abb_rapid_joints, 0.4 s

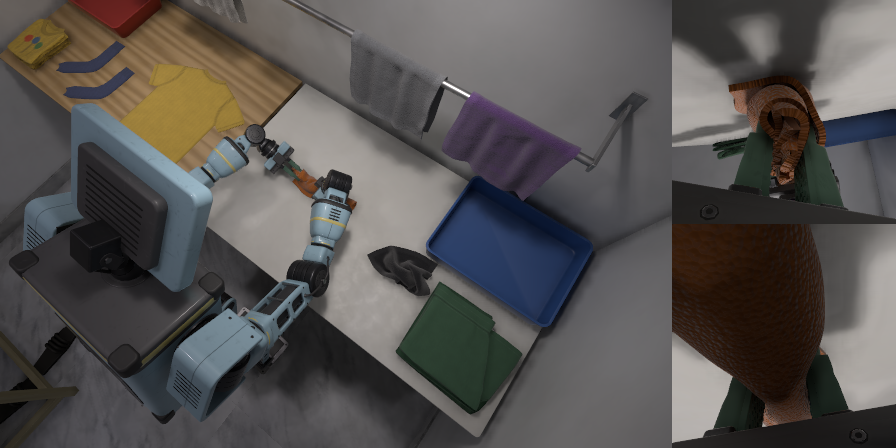R joints 72 1 -32 51 48 -85 -66, 607 -39 19, 0 43 -90, -100 0 1, 26. L joints 65 3 -12 47 69 -81 -110, 615 60 37, 5 -85 -53, 92 -17 36, 15. Torso joints 446. Base. Camera 213 -483 1267, 25 25 -94, 61 -79 -5
T_ROB_R: MoveAbsJ [71.6,0.7,-31.8,50.6,47.6,-85.0,-66.1], vmax, fine, tool0;
T_ROB_R: g_MoveTo 25.7;
T_ROB_L: MoveAbsJ [65.1,3.5,-12.3,47.1,68.9,-81.3,-110.3], vmax, fine, tool0;
T_ROB_L: g_MoveTo 15.3;
Set_torso [446.4];
Set_base [0.0,0.0,0.0];

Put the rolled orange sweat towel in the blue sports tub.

T_ROB_R: MoveAbsJ [71.9,0.6,-31.8,49.9,47.7,-84.9,-66.8], vmax, fine, tool0;
T_ROB_R: g_MoveTo 22.6;
T_ROB_L: MoveAbsJ [65.0,3.6,-12.5,47.6,68.5,-81.3,-109.9], vmax, fine, tool0;
T_ROB_L: g_MoveTo 26.3;
Set_base [0.0,-0.1,0.0];
